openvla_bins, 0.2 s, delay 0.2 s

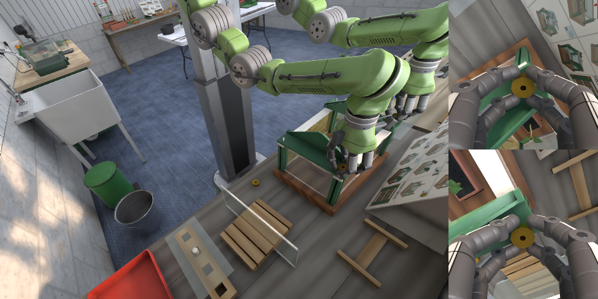R 315 47 546, 17 71 68, 22 65 -73, 7, tips 19 -11 146, 18 12 146, -18 11 147, -18 -11 146. L 548 -109 652, 16 72 68, 7 68 -73, 5, tips 18 10 147, 18 -12 146, -18 -11 147, -18 10 147. Base. Camera 661, -17 -72 -68

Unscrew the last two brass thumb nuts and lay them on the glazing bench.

128 128 128 128 128 128 0 128 130 128 128 126 128 128 127 128 128 130 128 128 128 128 128 128 128 0 128 129 128 128 129 128 128 129 128 128 128 128 128 128 128
